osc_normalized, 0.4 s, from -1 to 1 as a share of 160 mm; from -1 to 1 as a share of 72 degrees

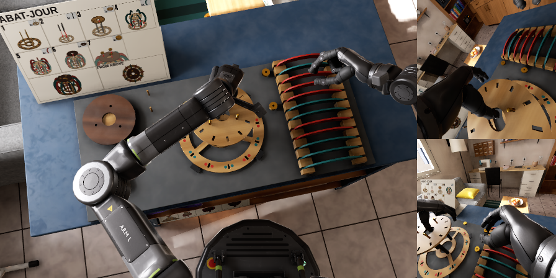R 563 -78 236, -10 69 -71, 97 24 10, 14, tips 15 32 124, 24 61 126, 6 61 125, -10 40 66, -21 39 60. L 539 140 173, -1 2 -100, -94 34 2, 82, tips 15 5 124, 24 -92 125, 7 -92 125, -10 -42 59, -22 -40 54. Base. Camera 138 190 1165, 27 1 -96, 0 -100 -1

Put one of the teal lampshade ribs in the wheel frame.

[-0.227, -0.100, -0.126, -0.164, -0.041, -0.020, 0.71, 0.000, 0.000, 0.000, 0.000, 0.000, 0.000, 0.000, 0.000, 0.000, 0.000, 0.000, 0.000, 0.000, 0.000, 0.000, -0.012, 0.005, 0.251, 0.005, -0.002, 0.003, -0.40, 0.000, -0.061, 0.001, 0.000, 0.053, 0.000, 0.000, 0.056, 0.000, 0.001, 0.001, 0.021, -0.001, 0.003, 0.025, 0.000, 0.000, 0.000]
